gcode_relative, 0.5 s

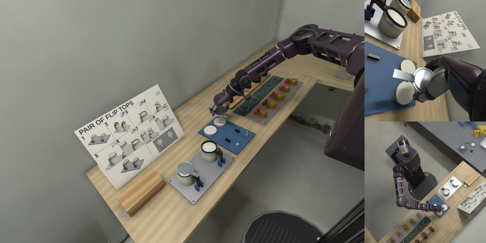R 560 -151 906, 17 -7 -98, 54 84 4, 59, tips 12 4 104, 20 77 105, 5 73 105, -8 35 51, -18 34 47. Base. Camera 150 488 1512, 56 -51 -65, -74 -66 -12

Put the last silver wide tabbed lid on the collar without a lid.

G91 G1 X-40.0 Y98.6 Z25.4 A1.8 B0.3 C1.8 S43.5
